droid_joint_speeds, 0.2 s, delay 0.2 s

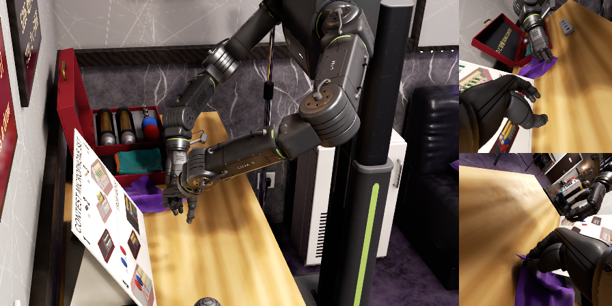R joints 40 12 -73 76 60 -45 -45, 448 92 33, 17 3 -98, -4 100 3, 0, tips 12 30 106, 20 40 105, 6 43 107, -8 36 47, -18 35 43. L joints 60 66 -94 93 112 -33 -60, 459 284 96, -1 0 -100, -44 90 0, 33, tips 13 -17 104, 20 -62 106, 5 -62 105, -8 -34 56, -18 -33 50. Torso joints 845. Base. Camera 612 1489 911, -18 -86 -47, -98 19 3

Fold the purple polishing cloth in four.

[-0.09, 0.10, -0.03, 0.27, -0.11, -0.11, 0.23, 1.00, 0.000, 0.000, 0.000, 0.000, 0.000, 0.000, 0.000, 0.000, 0.000, 0.000, 0.000, 0.000, 0.000, 0.000, 0.000, 0.00, 0.00, 0.00, 0.00, 0.01, 0.00, -0.01, 0.60, 0.000, 0.000, 0.000, 0.000, 0.000, 0.000, 0.000, 0.000, 0.000, 0.000, 0.000, 0.000, 0.000, 0.000, 0.000, 0.000, 0.000, 0.000, 0.00]
